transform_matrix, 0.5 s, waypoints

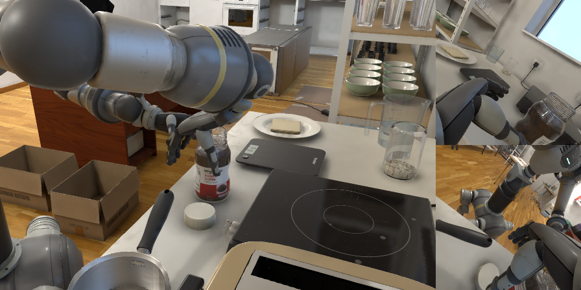R 483 -329 150, 0 0 -100, -66 76 0, 81, tips 13 -8 104, 17 87 105, 4 87 105, -11 87 102, -23 84 88. L 559 -101 106, 11 -96 -24, -99 -12 0, 81, tips 13 11 103, 18 -88 105, 3 -90 105, -11 -90 102, -24 -88 86. Camera 277 -920 477, 36 84 -42, 92 -39 2
right matrix: -0.755 -0.656 -0.005 0.483 -0.656 0.755 -0.001 -0.329 0.004 0.002 -1.000 0.150; gripper: 0.081; thumb: 0.013 -0.008 0.104; index: 0.017 0.087 0.105; middle: 0.004 0.087 0.105; ring: -0.011 0.087 0.102; little: -0.023 0.084 0.088
left matrix: 0.026 -0.993 0.114 0.559 -0.239 -0.117 -0.964 -0.101 0.971 -0.002 -0.240 0.106; gripper: 0.081; thumb: 0.013 0.011 0.103; index: 0.018 -0.088 0.105; middle: 0.003 -0.090 0.105; ring: -0.011 -0.090 0.102; little: -0.024 -0.088 0.086

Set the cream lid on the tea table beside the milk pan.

done
